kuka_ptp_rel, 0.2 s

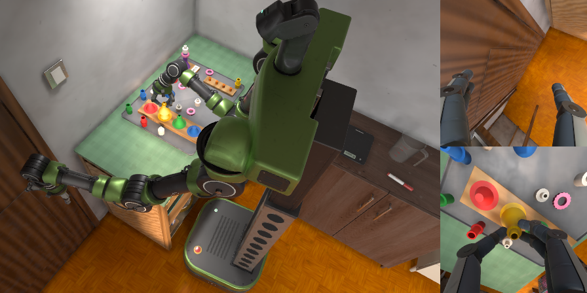R joints 11 6 102 28 -80 137, 547 -262 119, -1 0 -100, -83 -56 1, 16, tips 0 -18 145, 12 15 147, -12 15 146. L joints 12 35 64 0 -111 0, 707 355 145, 47 10 -88, -86 -18 -48, 126, tips 0 75 145, 12 -74 147, -12 -74 147. Torso joints 718. Base. Camera 4 596 1325, 14 -53 -84, -92 -39 9

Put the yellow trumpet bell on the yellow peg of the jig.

R: PTP_REL {A1 -0.09, A2 0.03, A3 -0.15, A4 -0.04, A5 0.15, A6 0.02}
R: GRIP(1.1)
